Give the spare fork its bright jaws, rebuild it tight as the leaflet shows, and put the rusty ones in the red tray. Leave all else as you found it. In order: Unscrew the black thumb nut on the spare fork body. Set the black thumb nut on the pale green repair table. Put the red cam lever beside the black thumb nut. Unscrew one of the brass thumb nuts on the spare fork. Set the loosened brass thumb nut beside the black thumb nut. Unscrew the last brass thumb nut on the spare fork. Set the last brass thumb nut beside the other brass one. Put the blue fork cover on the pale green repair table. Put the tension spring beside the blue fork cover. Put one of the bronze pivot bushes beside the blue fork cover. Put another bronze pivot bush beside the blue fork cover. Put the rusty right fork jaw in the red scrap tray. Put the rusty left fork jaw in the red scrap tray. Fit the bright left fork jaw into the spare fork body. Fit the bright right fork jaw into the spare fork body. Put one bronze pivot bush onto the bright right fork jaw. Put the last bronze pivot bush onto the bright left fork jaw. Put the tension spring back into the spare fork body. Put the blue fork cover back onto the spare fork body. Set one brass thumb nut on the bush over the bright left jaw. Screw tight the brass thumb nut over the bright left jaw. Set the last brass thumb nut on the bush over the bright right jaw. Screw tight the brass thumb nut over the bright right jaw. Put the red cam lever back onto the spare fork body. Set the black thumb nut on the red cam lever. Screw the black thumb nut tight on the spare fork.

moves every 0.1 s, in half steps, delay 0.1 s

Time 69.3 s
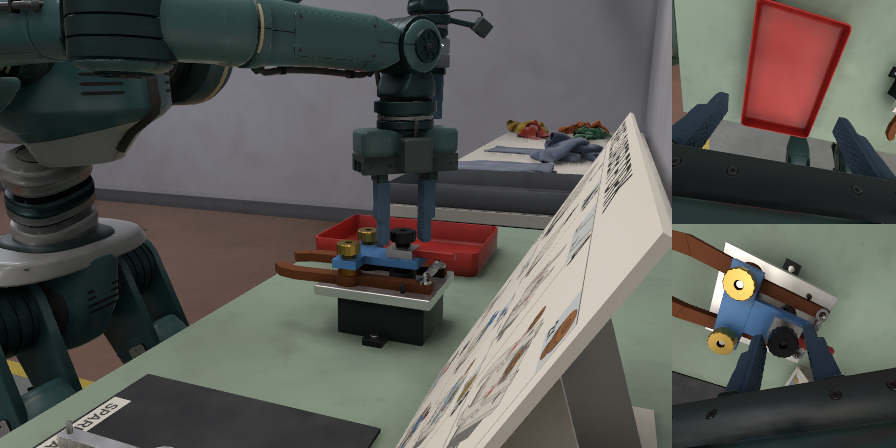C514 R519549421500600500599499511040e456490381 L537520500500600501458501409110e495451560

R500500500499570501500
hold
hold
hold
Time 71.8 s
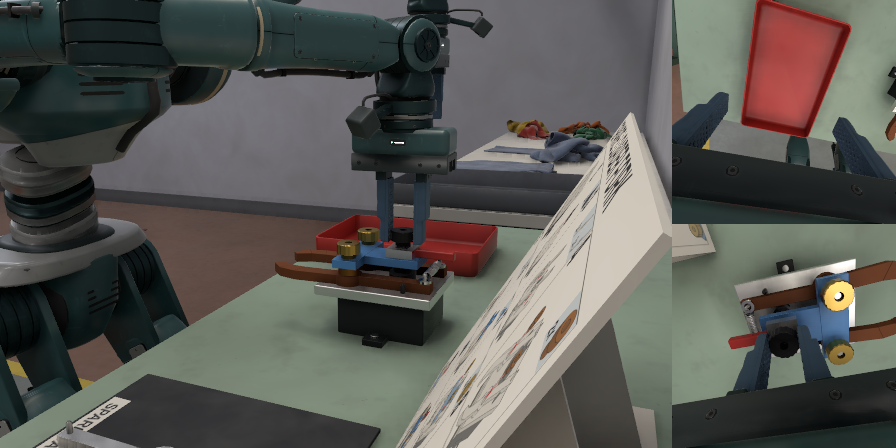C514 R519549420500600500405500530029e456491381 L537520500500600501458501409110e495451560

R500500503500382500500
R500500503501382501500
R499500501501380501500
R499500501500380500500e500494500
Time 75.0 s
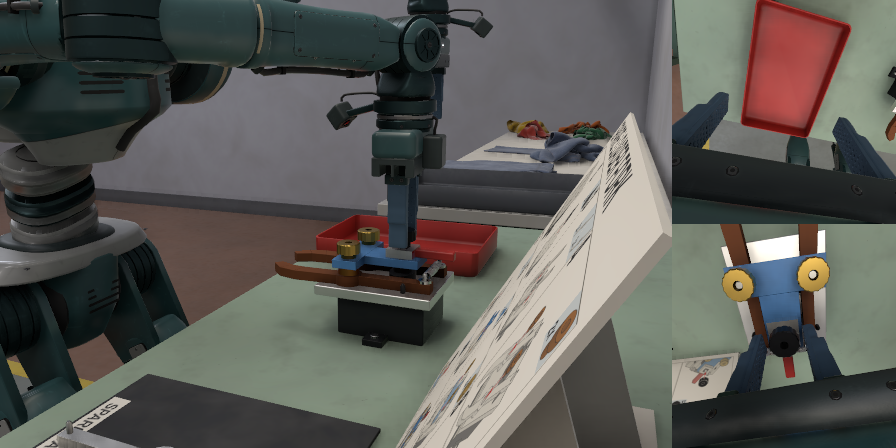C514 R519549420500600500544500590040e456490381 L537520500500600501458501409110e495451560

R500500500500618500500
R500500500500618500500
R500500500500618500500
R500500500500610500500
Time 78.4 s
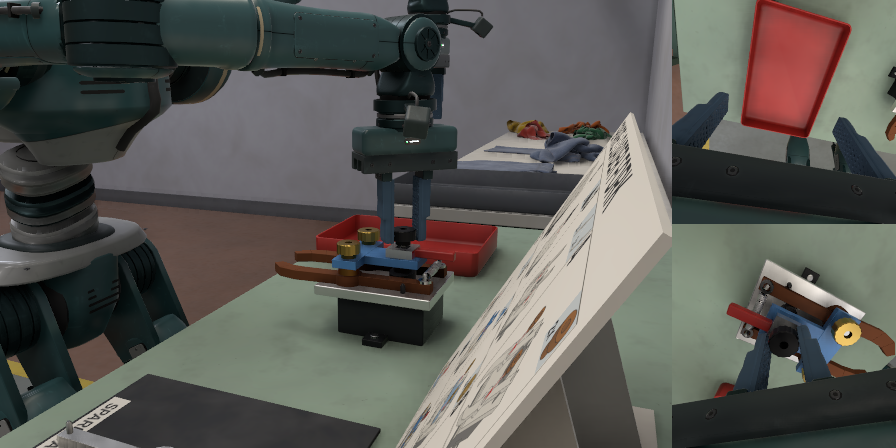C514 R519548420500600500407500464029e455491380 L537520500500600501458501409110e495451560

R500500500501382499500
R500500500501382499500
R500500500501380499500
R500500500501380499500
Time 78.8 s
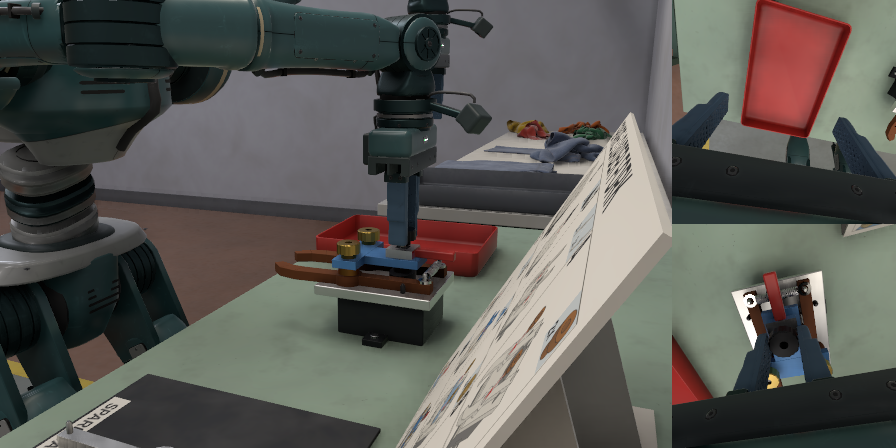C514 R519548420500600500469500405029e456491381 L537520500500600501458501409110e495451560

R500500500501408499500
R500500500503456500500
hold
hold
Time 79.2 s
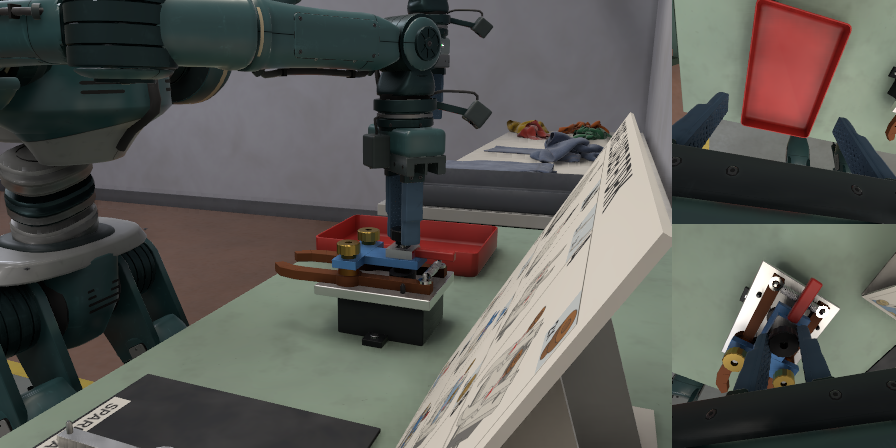C514 R519548420500600500532500405029e456491381 L537520500500600501458501409110e495451560

R500500500500550500510
R500500500500600500500
R500500500501616501500e499492499
R500500500501618501500
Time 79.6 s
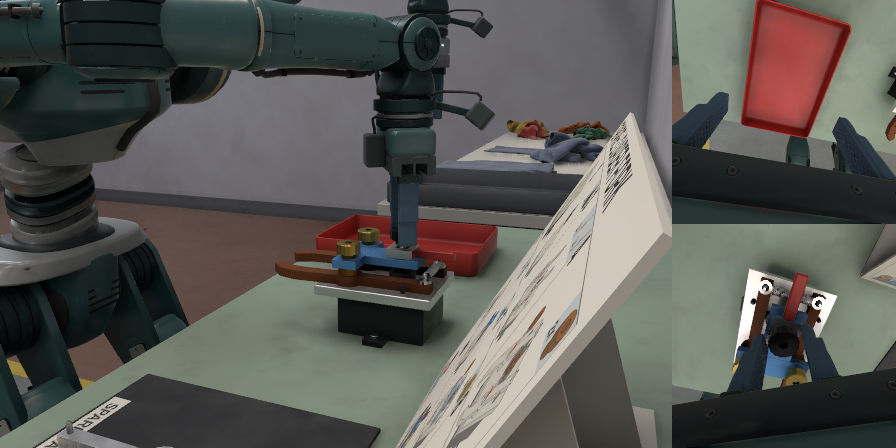C514 R519548420500600499496499400039e456491381 L537520500500600501458501409110e495451560

R500500500500618500500
R500500503500618500500
R500500500500618500500
R500500500500618500500
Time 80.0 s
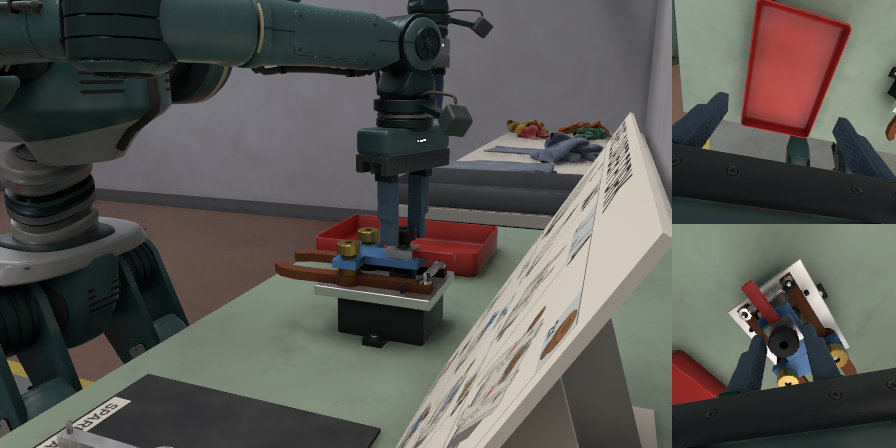C514 R519548420500600500420500440039e456490381 L537520500500600501458501409110e495451560

R500500500500618500500
R500500500500618500500
R500500500500618500500
R500500500500618500500
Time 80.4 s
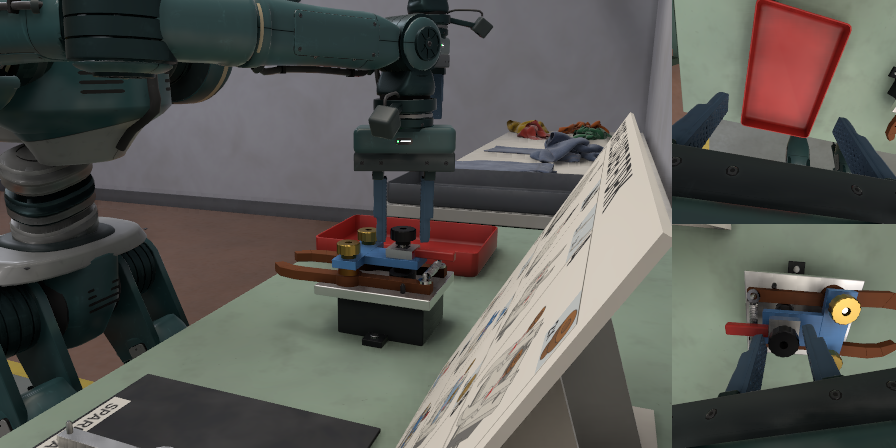C514 R519548420500600500403500524039e456490381 L537520500500600501458501409110e495451560

R500500500500618500500
R500500500501618501500
R500500500501618501500
R500500500499618501500
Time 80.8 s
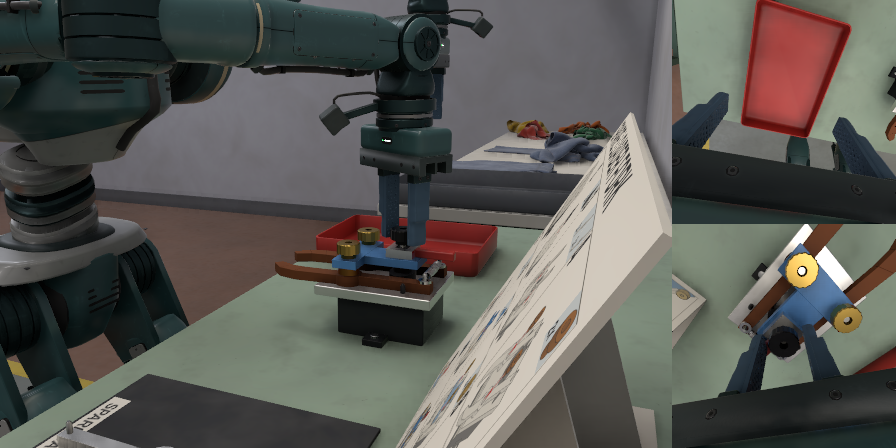C514 R519548420500600501458500591039e455490380 L537520500500600501458501409110e495451560

R500500500499618501500
R501500501500618500500
R500500500500618500500
R500500500499618501500
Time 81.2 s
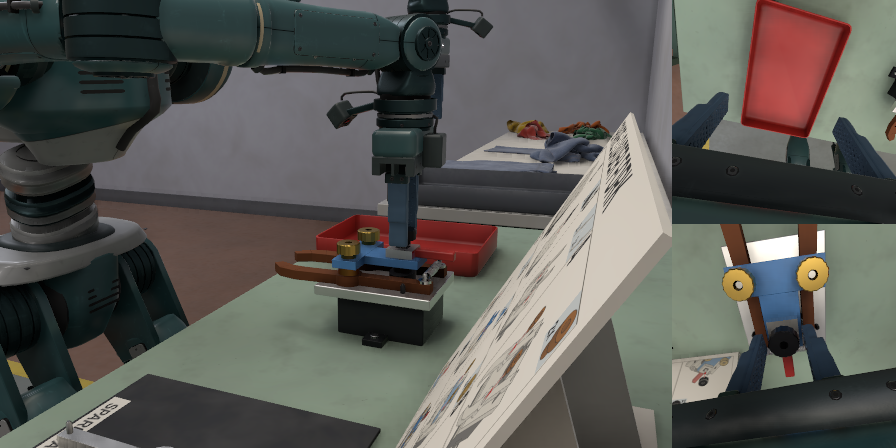C514 R519548421500600500544499590039e456490380 L537520500500600501458501409110e495451560

R500500500500618503500
R499500501500610500500
R500500500500568500500
R500500500500524500500
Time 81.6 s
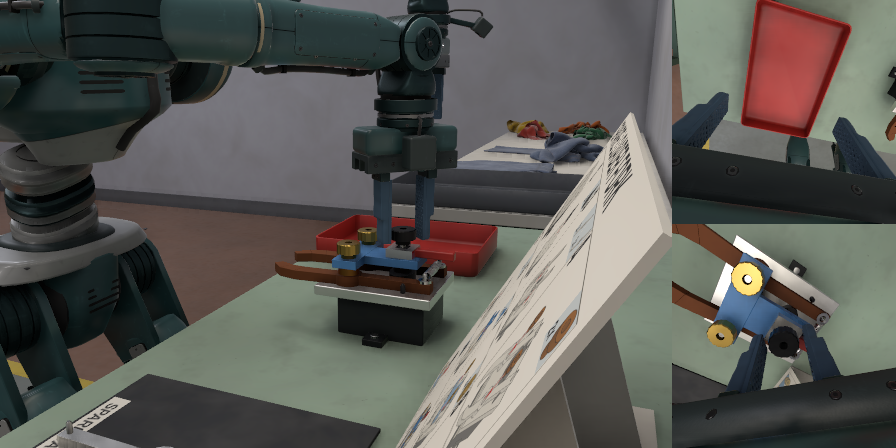C514 R519548421500600500597500525039e456490381 L537520500500600501458501409110e495451560

hold
hold
R500500500500500500483
hold
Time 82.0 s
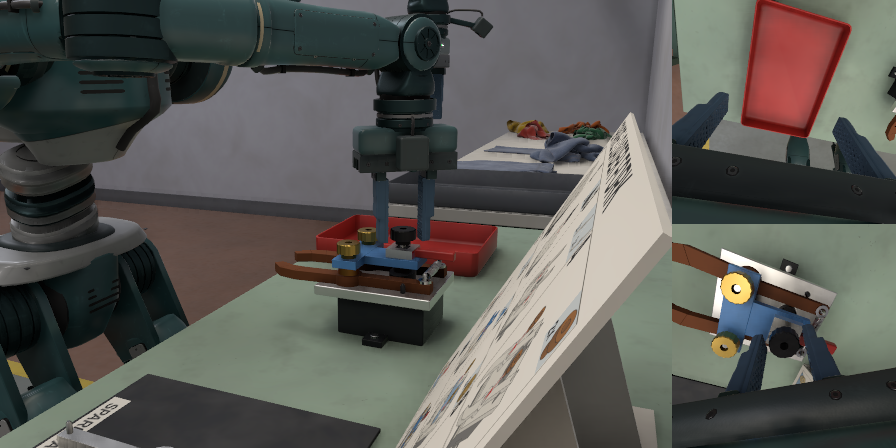C514 R519548421500600500599500514039e456490381 L537520500500600501458501409110e495451560

hold
hold
R500500500500490500500
R500500500500450500500
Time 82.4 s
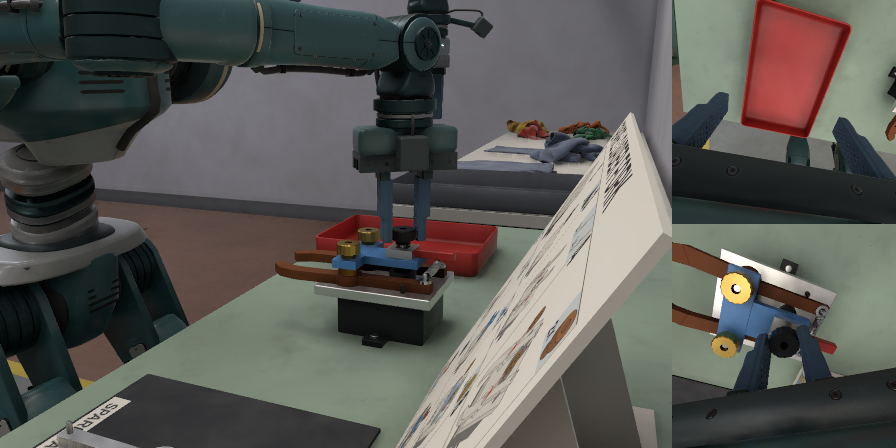C514 R519548421500600500599500514029e456490381 L537520500500600501458501409110e495451560

R500500500500406500490
R500500500500386500500
R500500500501382499500
R500500500501382499500
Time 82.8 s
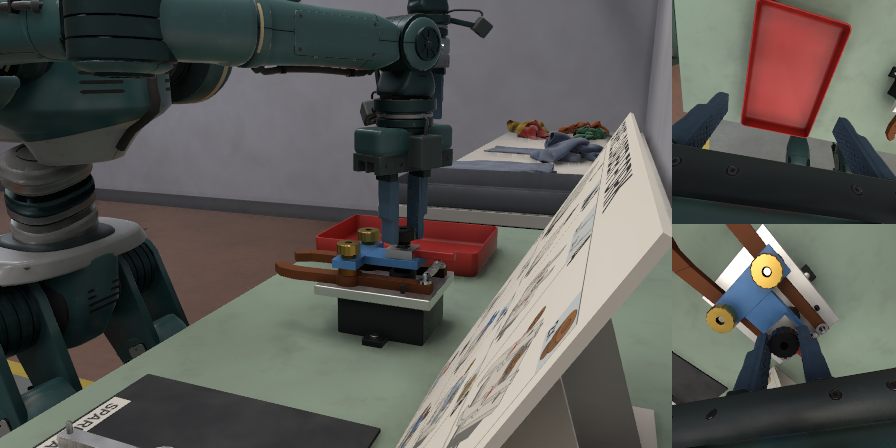C514 R519548421500600500575500566029e456490381 L537520500500600501458501409110e495451560

R503500500501382499500
R501500501501382499500
R501500501501382499500
R501500501501382499500
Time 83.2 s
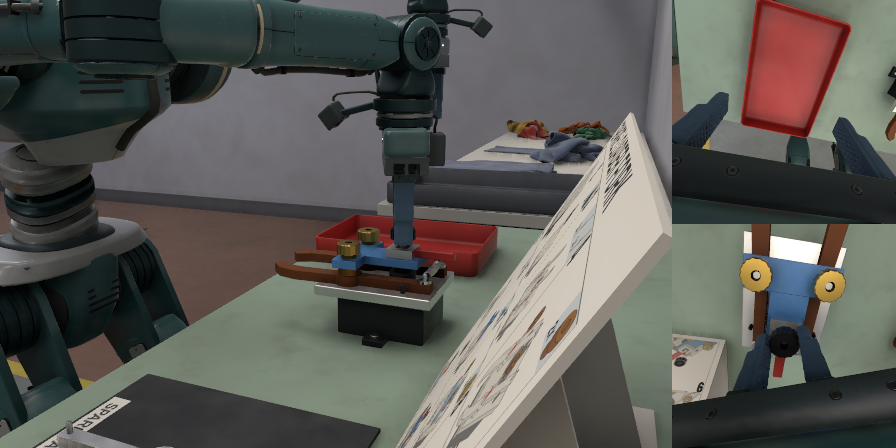C514 R519548420500600500496500600029e456490381 L537520500500600501458501409110e495451560

R501500501501382499500
R501500501503382500500
R501500501503382500500
R501500501503382500500
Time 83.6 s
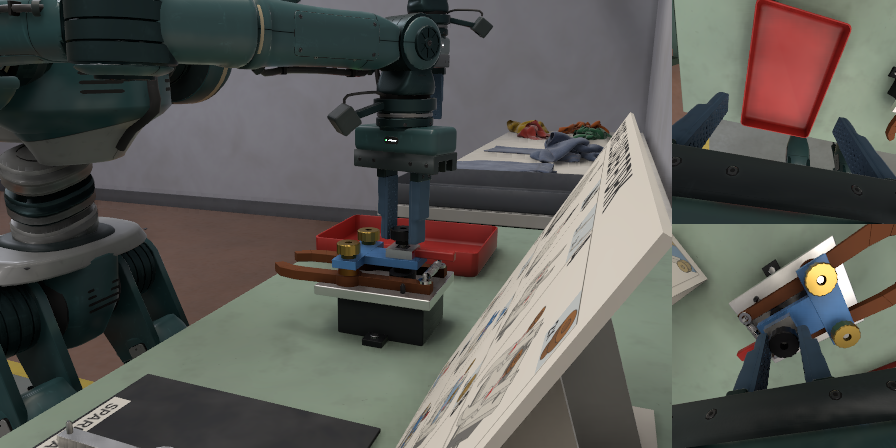C514 R519548420500600499420500560029e456490381 L537520500500600501458501409110e495451560

R501500501503382500500
R501500501503382500500
R500500503503382500500
R500500503503382500500
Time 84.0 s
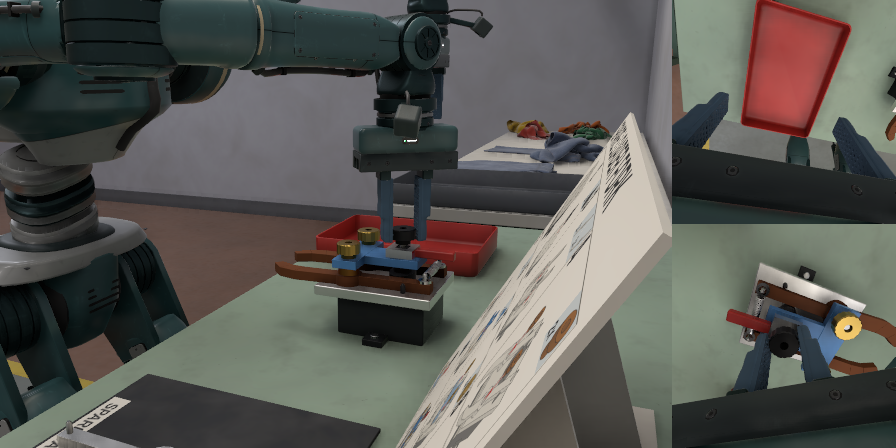C514 R519548420500600500403500475029e456490381 L537520500500600501458501409110e495451560

R499502501501380501500
R499502501500380500500
R499500501503382500500
R499498501501382501500
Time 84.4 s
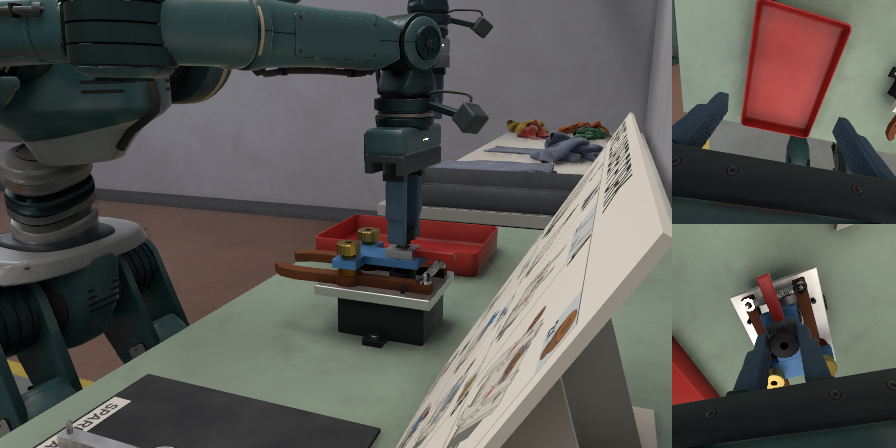C514 R519548420500600500459500409029e456491381 L537520500500600501458501409110e495451560

R500496500500390500500
R500494500500432500500
R500496500500476500500
hold
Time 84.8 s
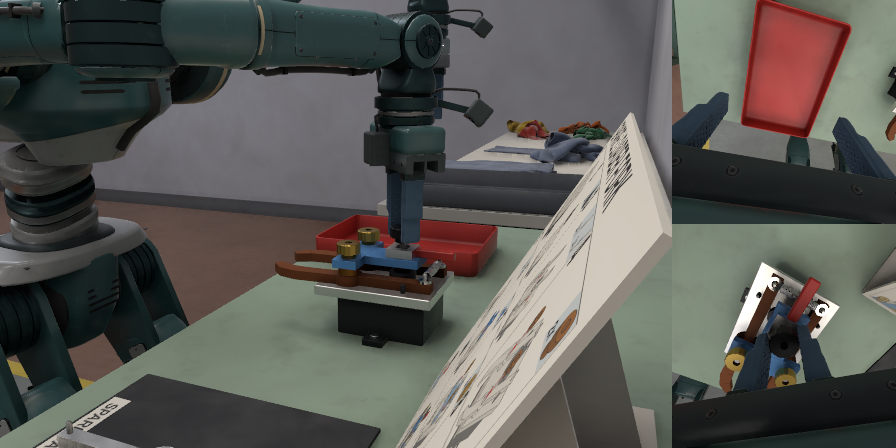C514 R519548420500600500531500405029e456491381 L537520500500600501458501409110e495451560

hold
R500486500500508500500
R496472496500516500500
R478462479500522500500
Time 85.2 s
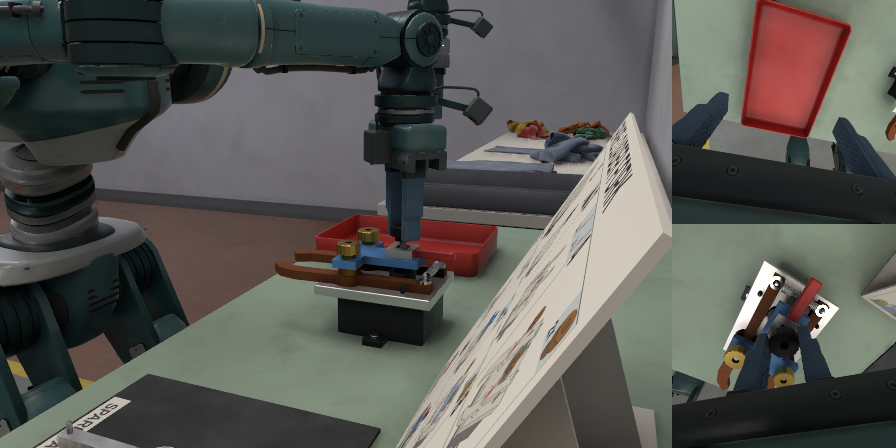C514 R519546421500600500530500405029e456490381 L537520500500600501458501409110e495451560

R456464461500528500500e461474449
R435476441500530500500
R417494427501530501500
R415524426501530501500
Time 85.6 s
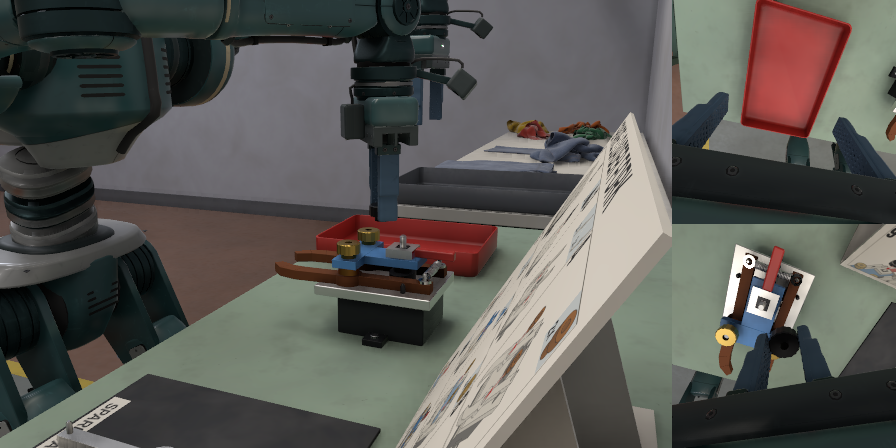C514 R511539413501600500511500401029e448485371 L537521500499600501458501409110e495452560

R425556433500528503500
R445586452500528503500
R464602470500528500500
R481600485500524500500
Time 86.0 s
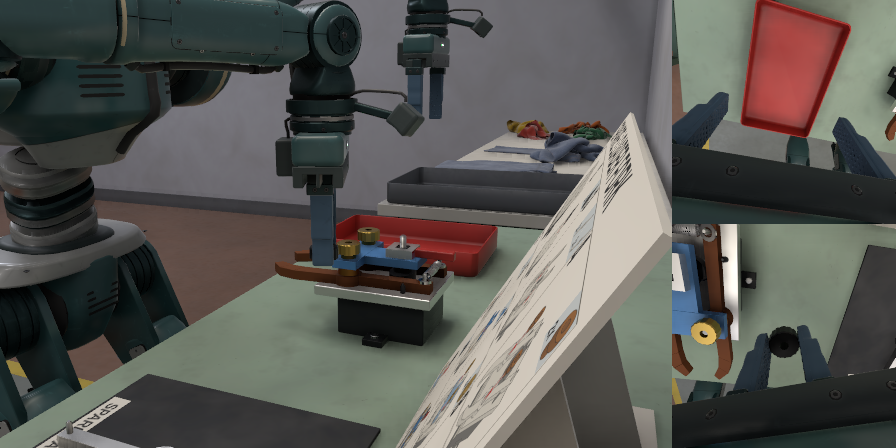C514 R495550399500600500489500401029e433491357 L537520500500600501458501409110e495452560

R492588494500520500500
R499570499
R500552500500504500500
R500534500
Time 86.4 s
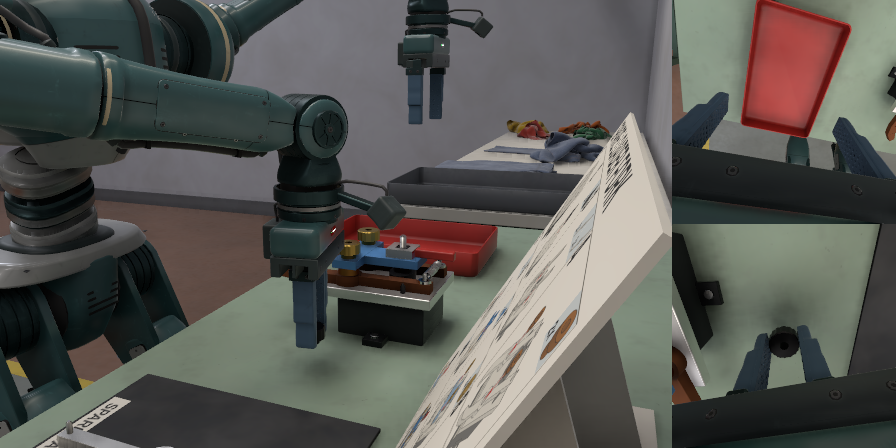C514 R493570396500600500475500403029e431500356 L537520500500600501458501409110e495452560

R500522500
R500512500
hold
hold
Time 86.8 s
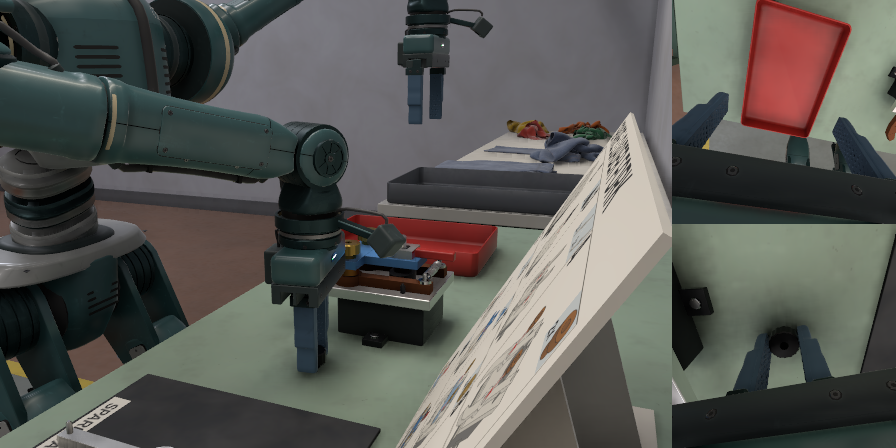C514 R492575396500600500475500403029e431502357 L537520500500600501458501409110e495452560

R500502500500500500515
hold
hold
hold
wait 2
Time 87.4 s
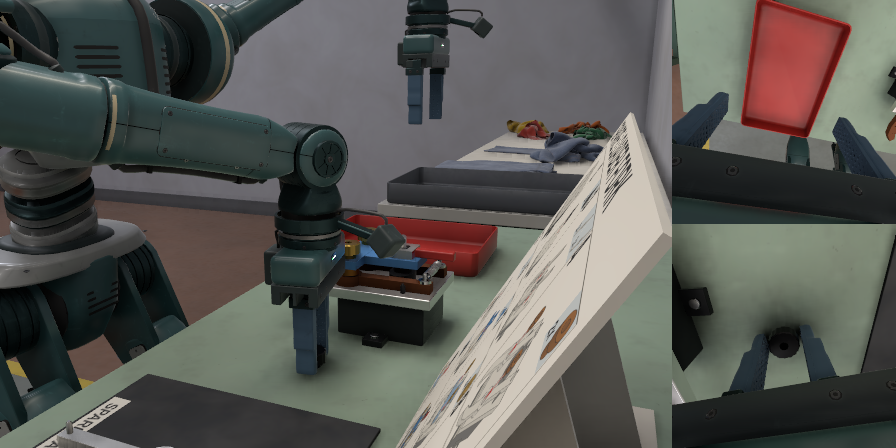C514 R492575396500600500474500403039e431502357 L537520500500600501458501409110e495452560

hold
hold
R500496500
R500476500
R500452500
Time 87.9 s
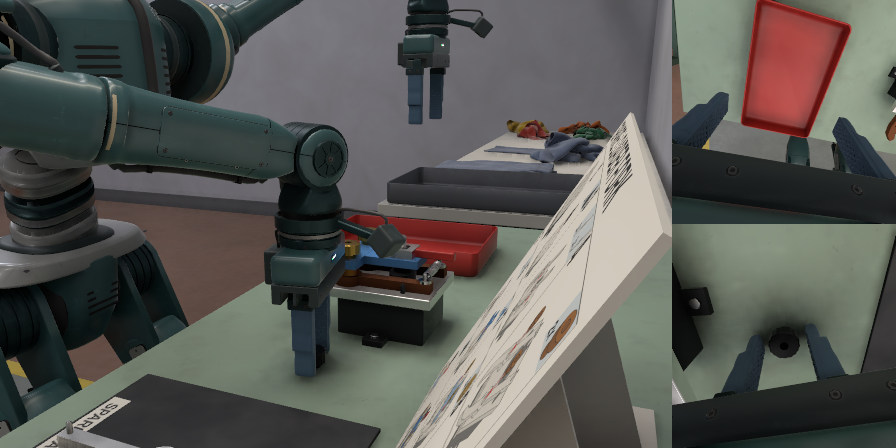C514 R492574396500600500475500403044e431502357 L537520500500600501458501409110e495452560

R501432501500502500500
R504420504500504500500
R514406512500508500500
R526398522499512501500
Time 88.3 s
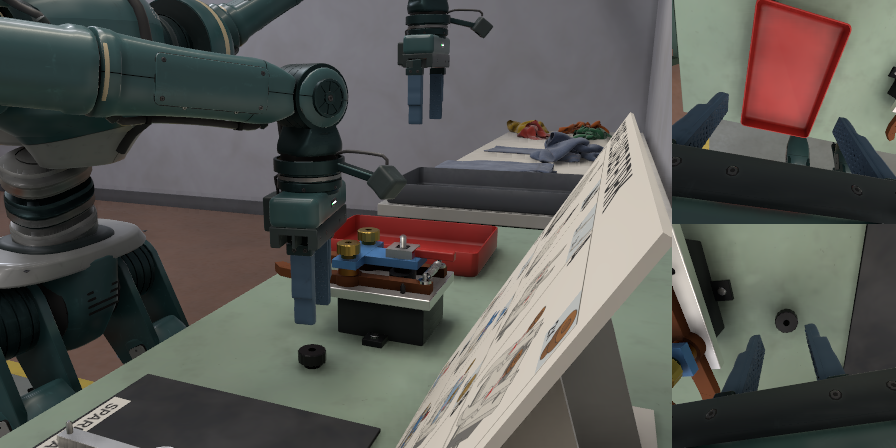C514 R493559397501600500472500404044e431496356 L537520500500600501458501409110e495452560

R548410540499512501500
R567432558501510501500
R581466570501510501500
R585496574500512500500
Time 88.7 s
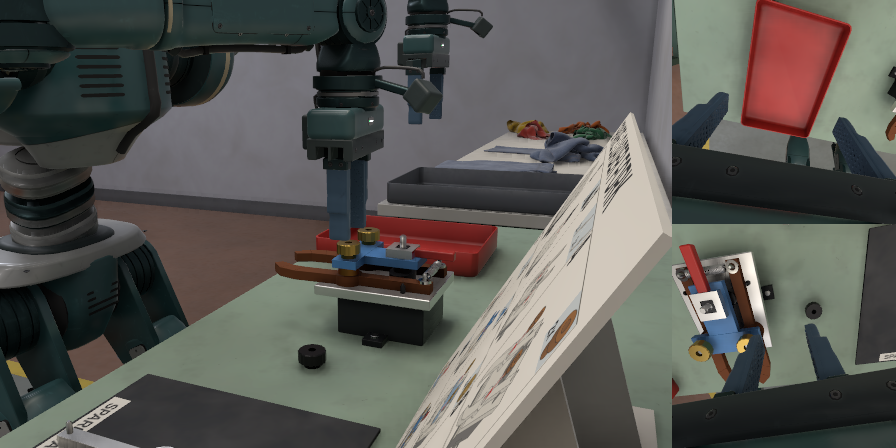C514 R505541407500600501464501407044e441488363 L537520500500600501458501409110e495452560

R574520565499510499500
R555536548499508499500
R529544525
R510544507
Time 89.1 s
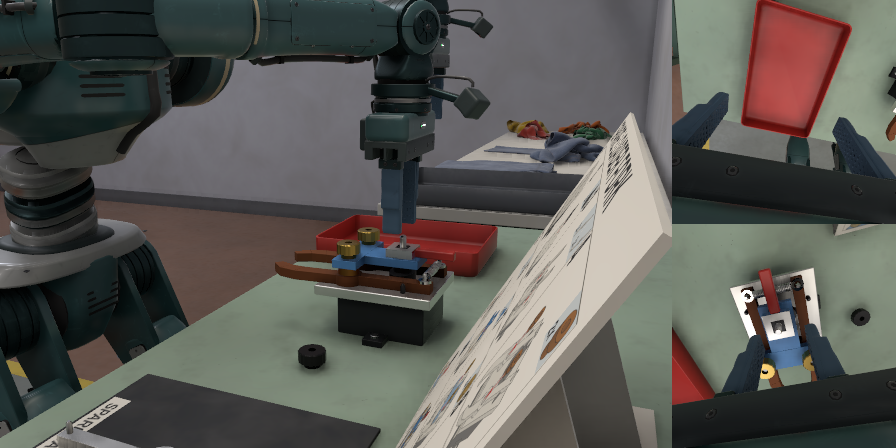C514 R519545420499600500458500409044e455489379 L537520500500600501458501409110e495452560

R501536499
R501524499
R500514500
hold
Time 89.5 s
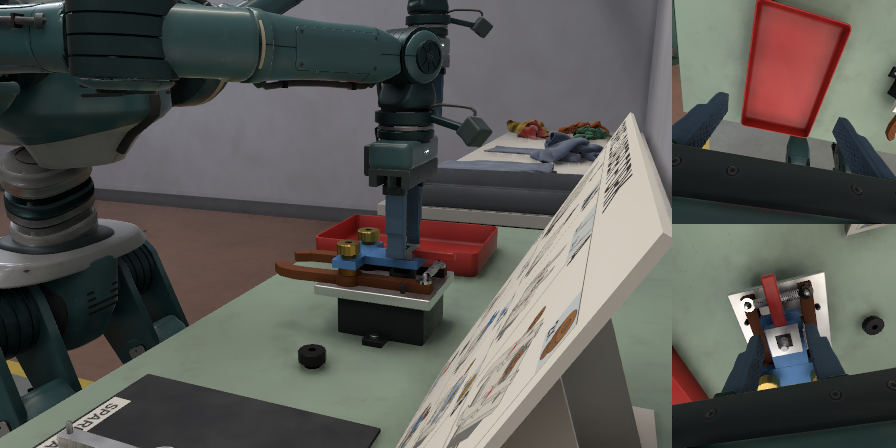C514 R519552420500600500458500409044e456493381 L537520500500600501458501409110e495452560

hold
hold
R500500500500500500480
hold
hold
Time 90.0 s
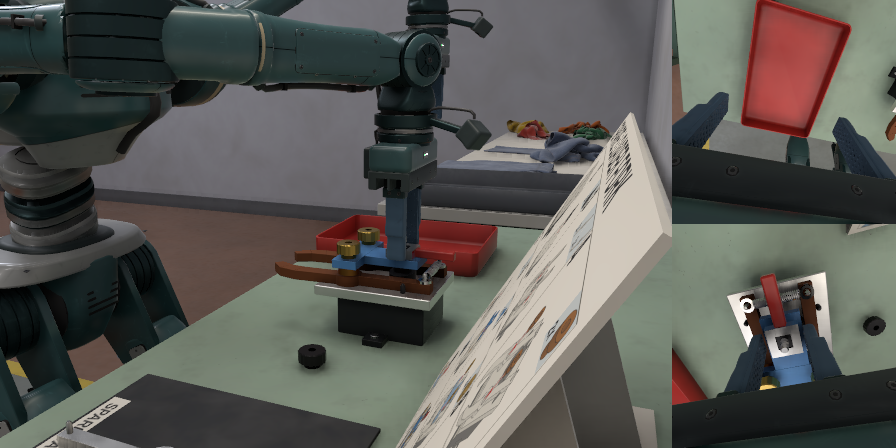C514 R519552420500600500458500409036e456493381 L537520500500600501458501409110e495452560

hold
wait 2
R500494500500500500490
R500482500
R500468500
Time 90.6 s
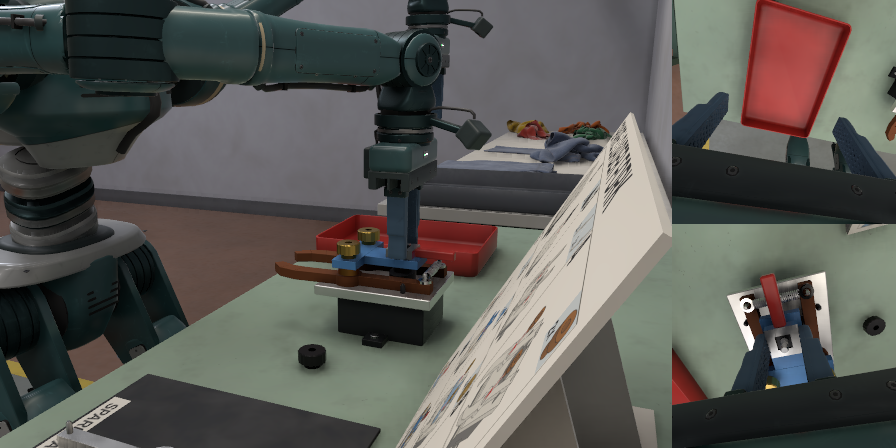C514 R519552420500600500458500409031e456493381 L537520500500600501458501409110e495452560

R499458499
R492452483
R477454454
R459474423
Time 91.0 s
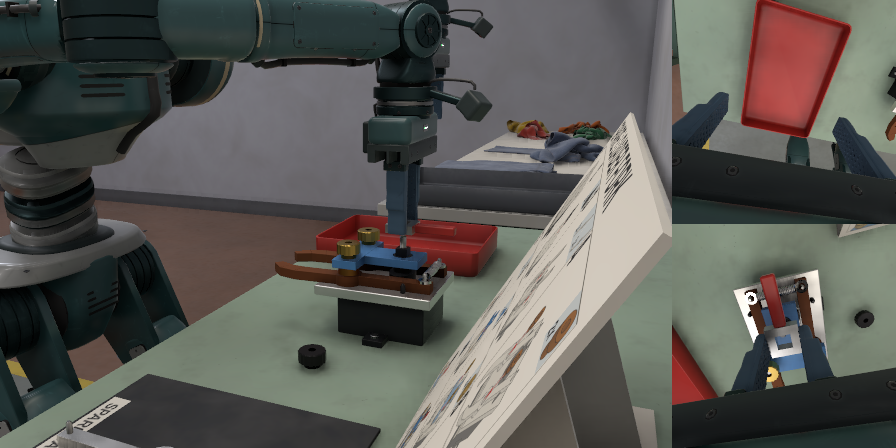C514 R519544419500600500458500409031e455489379 L537520500500600501458501409110e495452560

R446504400
R449548406e435516432
R465594432
R480616461
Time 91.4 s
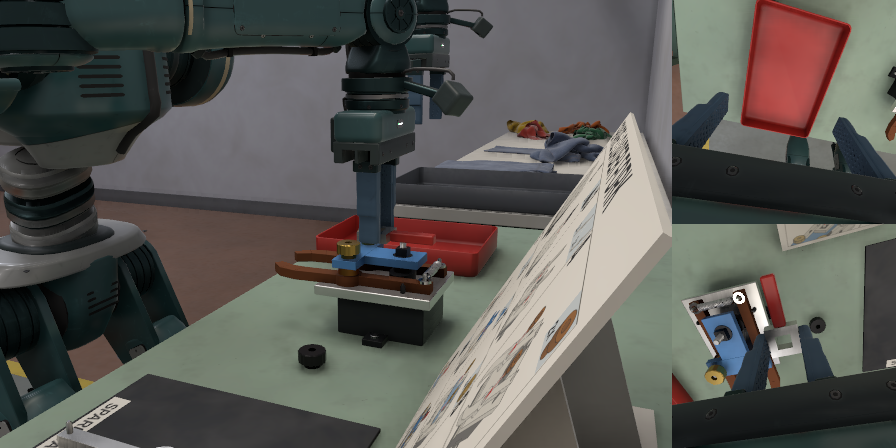C514 R509545400500600500458500409031e442489365 L537520500500600501458501409110e495452560

R491612484500500500500
R497590494
R499564499
R500544500
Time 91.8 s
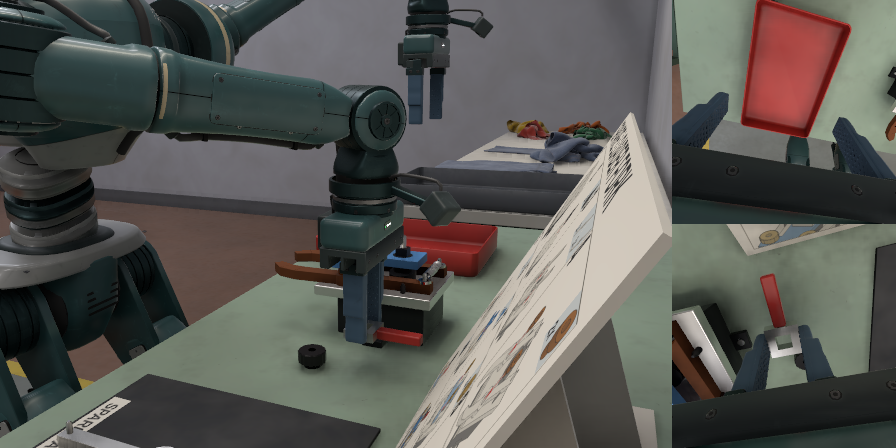C514 R506568395500600500458500409031e440500363 L537520500500600501458501409110e495452560

R500530500
R500516500
R500506500
hold
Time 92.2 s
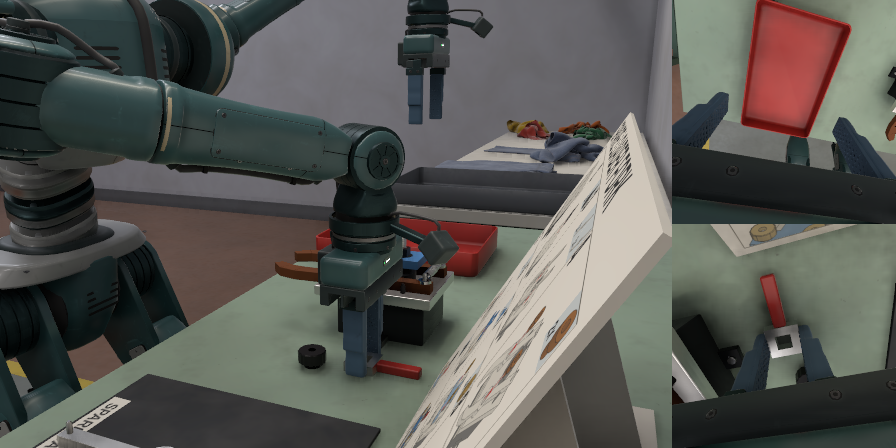C514 R506575395500600500458500409031e440503363 L537520500500600501458501409110e495452560

hold
R500502500500500500510
hold
hold
hold
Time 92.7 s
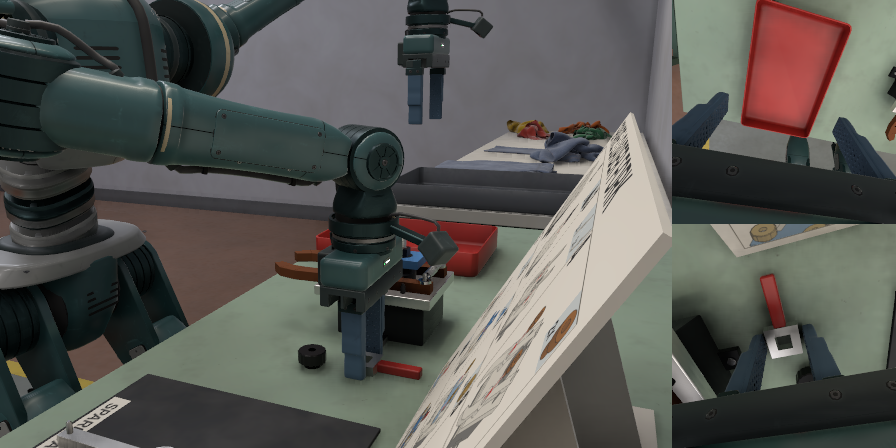C514 R506576395500600500458500409041e440504364 L537520500500600501458501409110e495452560

R500486500
R500460500
R500448500500514500500
R500454500500540500500
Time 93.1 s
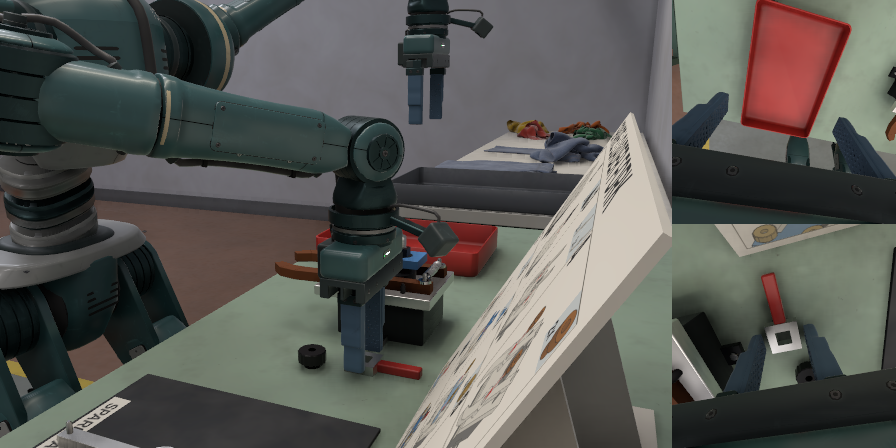C514 R506572395500600500458500409041e440502363 L537520500500600501458501409110e495452560

R501458501500570500500
R501454504501592501500
R501448507501604501500
R500444511499608501500
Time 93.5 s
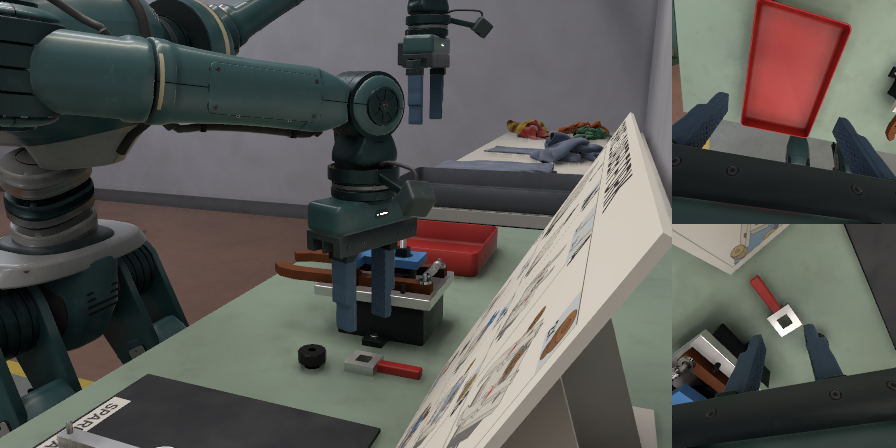C514 R506561395500600500421500439041e439498362 L537520500500600501458501409110e495452560

R502442517499608501500
R503444524500608500500e512468508
R503448533500608500500
R502454541500608503500
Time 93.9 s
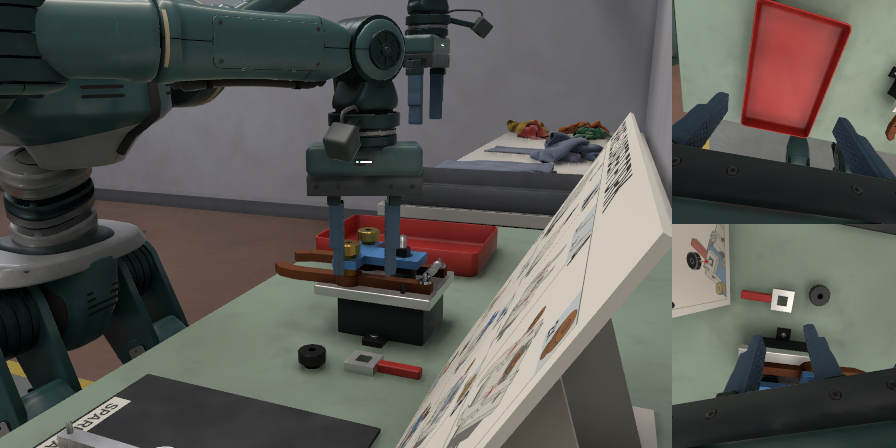C514 R506549399500600500401500516041e440492363 L537520500500600501458501409110e495452560

R505464550501608501500
R508476556500610500500
R507488561499610501500
R506494563499608501500
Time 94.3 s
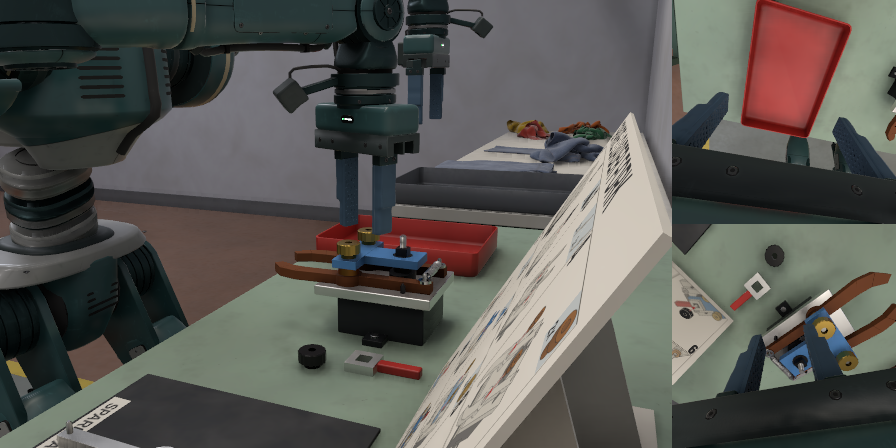C514 R507541409500600500444500583041e445488367 L537520500500600501458501409110e495452560

R506500563500608500500
R507504561500608500500
R506508557500608500500
R505510553500610500500
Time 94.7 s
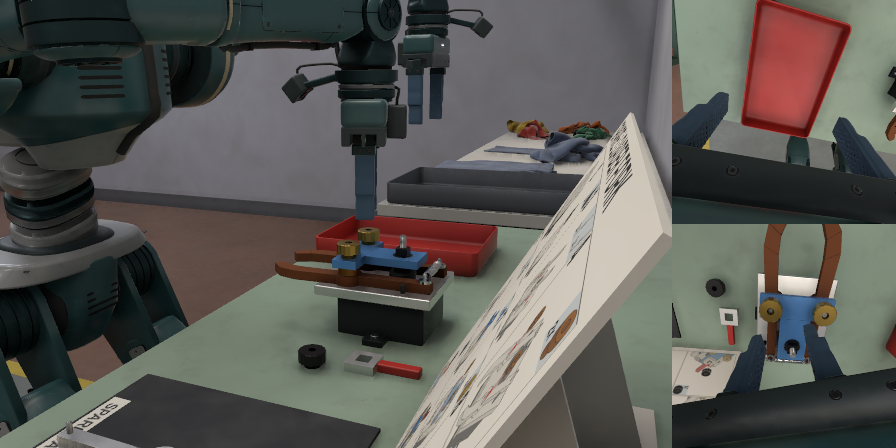C514 R509541423500600500522500598041e451487375 L537520500500600501458501409110e495452560

R504516543500610500500
R504522531499608501500
R503530519499608501500
R502536509500608500500
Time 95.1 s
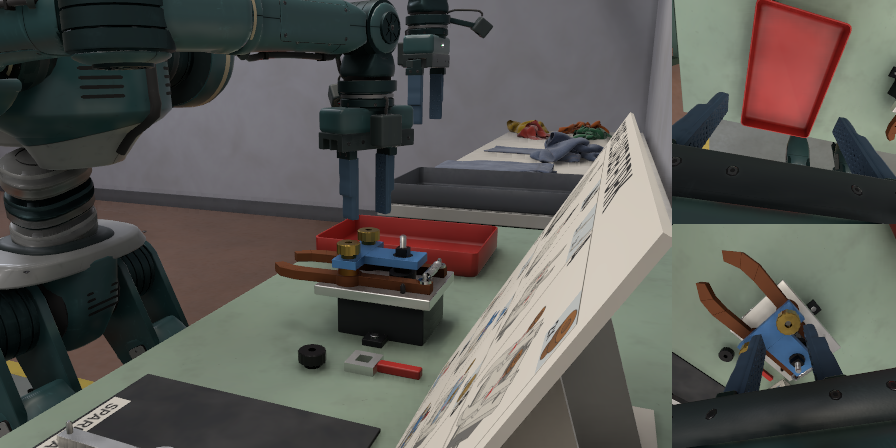C514 R510544432500600500586500550041e456488381 L537520500500600501458501409110e495452560

R499536501500600500500
R499528499500582500500
R500516500500554500500
R500506500500524500500
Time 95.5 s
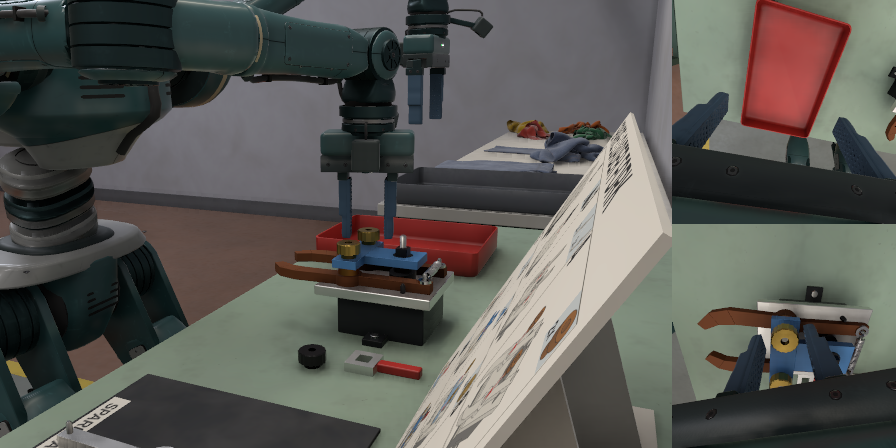C514 R510551434500600500598500480041e456492381 L537520500500600501458501409110e495452560

hold
hold
R500500500500500500478
hold
